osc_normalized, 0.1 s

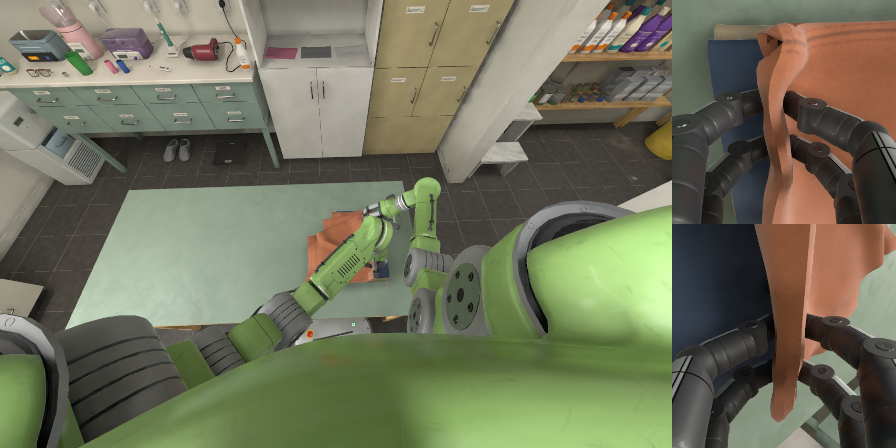R 483 -222 78, 11 67 -74, 13 73 68, 3, tips 19 -6 146, 18 13 145, -18 9 147, -18 -9 146. L 315 -190 79, -1 -10 -100, 17 98 -10, 3, tips 17 4 146, 18 -16 146, -18 -13 146, -18 7 146. Base. Head -12 63. Camera 95 -14 870, 44 -9 -89, -20 -98 0

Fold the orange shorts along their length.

[-0.005, -0.027, -0.018, 0.010, 0.000, 0.001, 1.00, 0.000, 0.000, 0.000, 0.000, 0.000, 0.000, 0.000, 0.000, 0.000, 0.000, 0.000, 0.000, -0.004, -0.027, -0.019, 0.000, 0.000, 0.000, 1.00, 0.000, 0.000, 0.000, 0.000, 0.000, 0.000, 0.000, 0.000, 0.000, 0.000, 0.000, 0.000, 0.000, 0.000, 0.000, 0.000, 0.000]
